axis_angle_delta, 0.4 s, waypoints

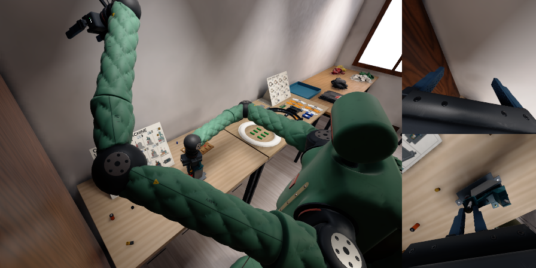R 646 -94 125, 2 -3 -100, -62 -79 1, 19. L 1009 75 788, 87 18 -47, 7 -97 -24, 110. Base. Camera 297 570 950, 33 -73 -60, -89 -46 6

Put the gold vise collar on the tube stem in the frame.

right position: -0.2 0.4 -0.2; rotation: -0.15 0.98 -0.09 0.2; gripper: 1.5
left position: -0.1 0.0 0.1
base: 0.0 0.0 0.1
